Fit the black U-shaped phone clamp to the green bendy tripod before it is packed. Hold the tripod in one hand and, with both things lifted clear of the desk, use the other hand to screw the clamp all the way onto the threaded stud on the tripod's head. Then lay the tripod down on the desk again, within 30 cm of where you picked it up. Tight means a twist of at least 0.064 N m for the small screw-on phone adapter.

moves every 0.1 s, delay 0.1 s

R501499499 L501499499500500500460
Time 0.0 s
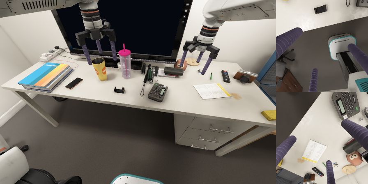C546 R577582376500600500401500517116e571502278 L457567371500600500599500483116e398511292

L504506503500495500460
L508518508500488500460
L511526512500484500465
L512528513500482500500e514503515
L513527513501482500500e515504516
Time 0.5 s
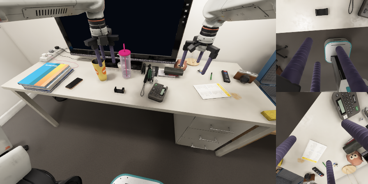C546 R577582376500600500401500517116e571502278 L462579377500600499600500510062e403512297

R500499498 L512527513501482500500e516504516
L512527513501483500500e518505516
L512527513501483500500e518505516
L512527514501482500500e519506516
L513527513501482499500
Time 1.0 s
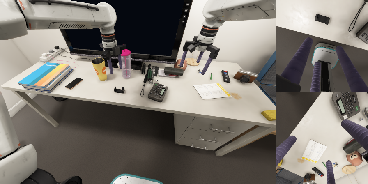C546 R577582376500600500401500517116e571501278 L468595385500600500591501543062e412513305

L512528513501482499500
L512528513501482500500
L512530513500483500500
L512532514501483500500e520515519
L511538512501484500500e517518519
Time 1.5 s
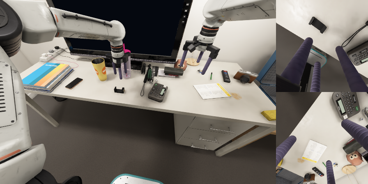C546 R577582376500600500401500517116e571501278 L474611392499600499573501568062e423518313

L509543509501487499500e516519519
L506542506501491499500e512519517
L502537502e507518514
L500524499
L500509498
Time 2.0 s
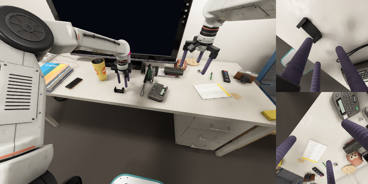C546 R577582376500600500401500517116e571501278 L477631395500600500563500578062e428526320

L500500499
hold
hold
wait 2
L500498498
hold
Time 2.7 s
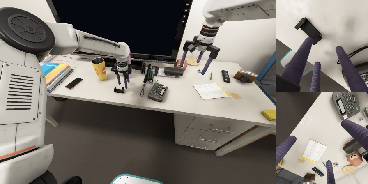C546 R577582376500600500401500517116e571501278 L477632396500600500563500577062e428526320

hold
L500501499
L499512498
L497524498500500501500
L498528498
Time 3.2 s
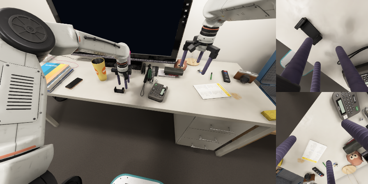C546 R577582376500600500401500517116e571502278 L476637395500600500563500578062e429528321

L499526498e502516510
L500521498
L500516499
L500508499
hold
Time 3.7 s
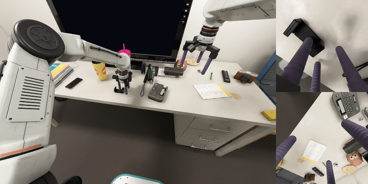C546 R577582376500600500401500517116e571501278 L476648395499600500563501577062e430533324

hold
hold
hold
L500499499500500500460
L500499499500500500460
L500499499500500500460
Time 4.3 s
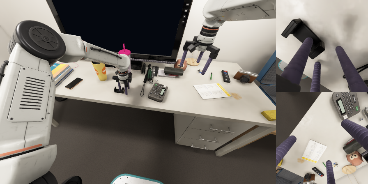C546 R577582376500600500401500517116e571501278 L476648395500600500563500577043e430533324

L500499499500500500460
L500499499500500500490
L500499499500500500490
L500499499500500500490
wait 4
R500499499500500500460 L500492499
R500499499500500500460 L500485499
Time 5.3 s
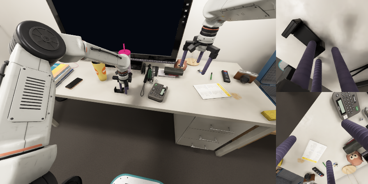C546 R577582376500600500401500517111e571502278 L476646395500600500563500577043e430532324

R500499498500500500460 L501480499500505500500
R500499498500500500466 L502479498500511500500
L503482498500515500500e494501500
L503487498500517500500e494505502
L503490499500517500500e496506502
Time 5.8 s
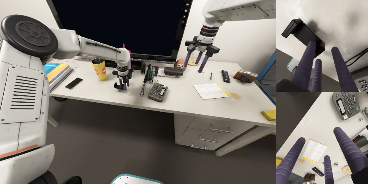C546 R577582376500600499401500517065e571502278 L477638395500600500578500562043e426530322

L504490499500517500500e497505502
L504490498500518500500e497505503
L504492498500518500500
L503492498500517500500
L504492498500517500500
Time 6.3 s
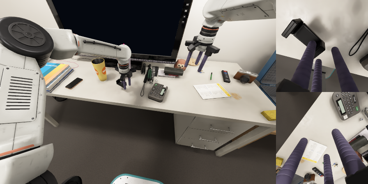C546 R577582376500600499401500517065e571502278 L479634394500600500595500533043e424531322

L503492498500517500500
L504493498500517500500
L504493498500518500500e497508504
L503493498500518500500e497508504
L503492498500517500500e498507503
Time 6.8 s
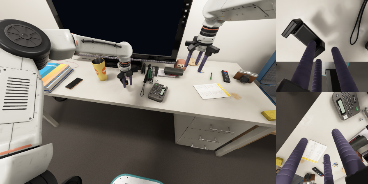C546 R577582376500600499401500517065e571502278 L481630394500600500600500496043e421532322

L504492498500517500500
L503492498500517500500
L503492498500517500500
L503493498500518500500
L504493498500518500500
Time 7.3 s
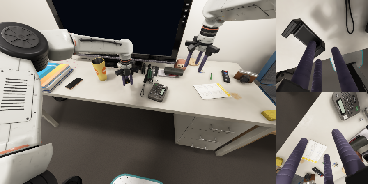C546 R577582376500600499401500517065e571502278 L483626393500600500594500466043e420534323

L504493498500517500500e499508504
L504492498500517500500
L503493498500517500500
L503492499501518500500
L504492498501518500500
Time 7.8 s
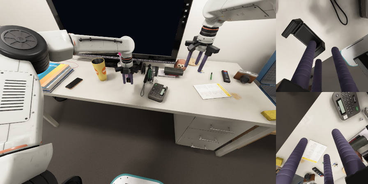C546 R577582376500600499401500517065e571502278 L485623393500600500577500436043e418536323

L504493498500517500500
L504493498500517500500e501508504
L503493498500517500500e500509504
L503493498500517500500e501507504
L503492498500518500500
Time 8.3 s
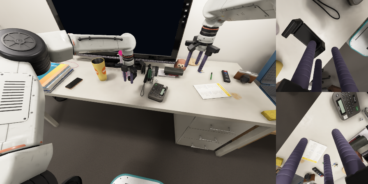C546 R577582376500600499401500517065e571502278 L487619392500600500552500414043e417538324

L503492498500518500500
L504492498500517500500
L504493498500517500500
L505493498500518500500
L504492498501517499500e499508503
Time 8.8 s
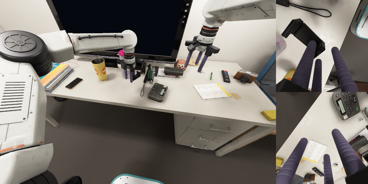C546 R577582376500600499401500517065e571502278 L489615392500600500516500401043e418539325

L504491498501517498500
L504491498501517497500
R498499499501500501500 L505491498501517497500
R486498501502500507500 L506491498501517496500
R473497504502500512500 L506491498501517495500
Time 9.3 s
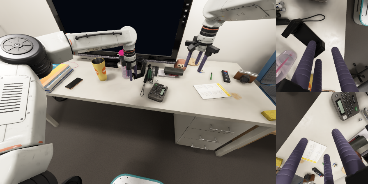C546 R574582376496600501402496517065e572501278 L491611392505600501486502401043e415541325

R466496505503500515500 L507490498501516493500e492512502
R464497505503500516500 L507489498501515491500e490514502
R465496505503500516500 L507489497501514490500
R465495505503500516500 L508488497501513488500
R466494505503500516500 L509489497501511487500
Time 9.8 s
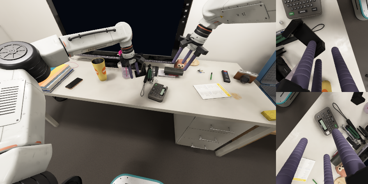C546 R555580380468594506407467516065e579503278 L495606391522597499459509409043e408547324

R466495505503500517500 L509488497500509485500
R466495505503500517500 L510488496500508484500
R466495505503500516500 L509487497500507483500
R465494504503500516500 L509488497500507483500
R466494504503500516500 L509487497500507483500e491522501
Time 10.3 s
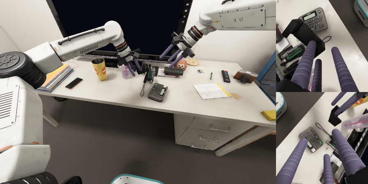C546 R535578383441580510421440514065e586507280 L500600390550587494450523416043e400555323

R468494505503500516500 L509487497500506483500
R472495504503500514500 L508488497499506485500
R484497502502500509500 L505491497500504491500
L502496498500501497500
R500498498 L501498498500500499500
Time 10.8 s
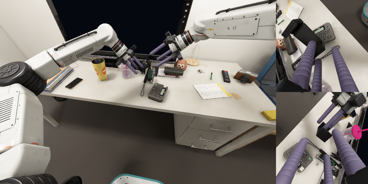C546 R524576385427567512434426511065e590510283 L503595389566574489449533420043e397562322

hold
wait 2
R501499498
hold
R501499498
hold
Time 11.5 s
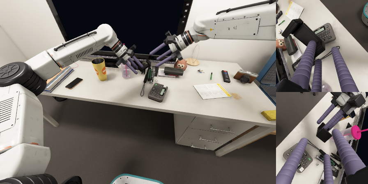C546 R524576385427567512434426511065e590510282 L503595389566574489449533421043e397562322

hold
R491508501
R480516504
R475521505500499500500
R475521504
R477520502
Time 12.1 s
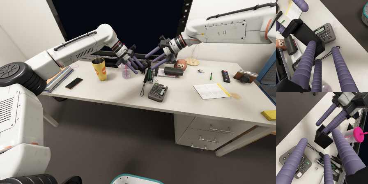C546 R515584387427567511434426511065e585514288 L503595389566574489449533421043e397562322

R479517501
R484514501
R488511501
R494505500
R499500499
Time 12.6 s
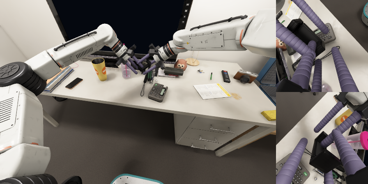C546 R505593388427567511434426511065e581516292 L503595389566574489449534420043e397562322

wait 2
R501499499
hold
R501499499500500500460
R501499499500500500460
R501499499500500500460
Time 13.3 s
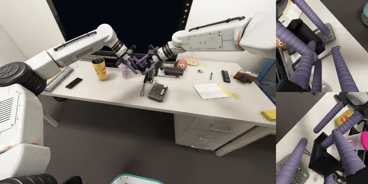C546 R505593388427567512434426511065e581517292 L503595389566574489449533420043e397562322

R500499498500500500460
R501499498500500500490
R501499498500500500490
R501499499500500500490
hold
hold
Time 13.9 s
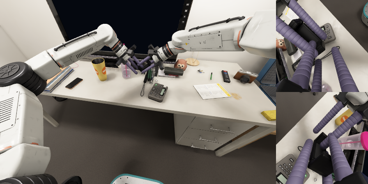C546 R505592388427567512434426511041e581517292 L504595389566574489449533421043e397562322

hold
R501499498
hold
hold
L500499499500500500515
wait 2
L501499499
L496493501501499501500
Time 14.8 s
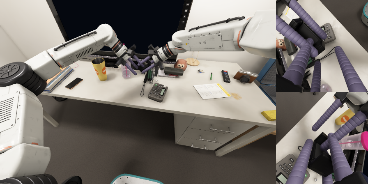C546 R505593388427567511434426511041e581517292 L503595389566574489449533421058e397562322

L486482505501498501500
L487483512504496502500
L499496521508491505500
R507493497504498500500 L511509527510488507500e512497506
R515482492509492500500 L517515530511487507500
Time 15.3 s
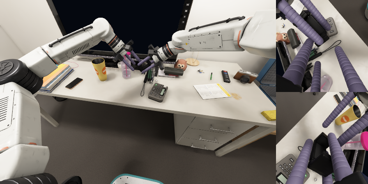C546 R507593390427568513433426511041e583516291 L500590395563578501455537419062e398558322

R521472483512486499500e517492487 L517523535511484507500
R528469478513483499500e524493484 L517528539512482508500
R544480486513486499500e531500486 L520522531513484507500
R551491489512487499500 L518516529513485507500
R552497489512488498500 L518516528512486507500
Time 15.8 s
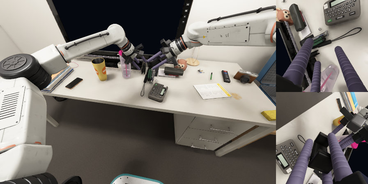C546 R525582384426567513432429480041e596513282 L509601413549582530470548418058e408554326

R550499489512488497500 L517516527512486507500e531494510
R545499491513488497500 L516516527512486507500e534497510
R538499492513489497500 L515515527512486507500
R526499494512489498500 L515516528512487507500
R511498497512488498500 L516518530512487506500
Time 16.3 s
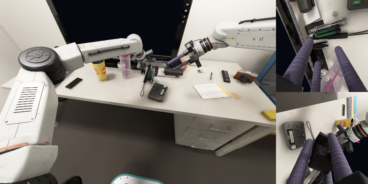C546 R549582380426566513438442447041e610517276 L518611430524577559484563424058e426551331

R501499499512488497500 L515525532510488505500e551516510
R498499499512489497500 L512531534508491504500e549527509
R499500499512489498500 L508532531505495503500e542530506
R499499499513489498500 L505528524503498501500e533528504
R499498499510492498500 L503520515e521524502
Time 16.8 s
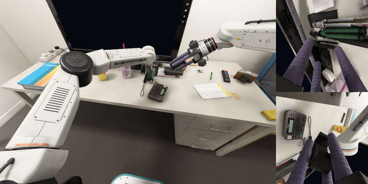C546 R550582380426567513451460423041e613519275 L524627448510571569489570429058e448562334

R498498498504496499500 L501509505e511514501
L499501500
hold
hold
hold
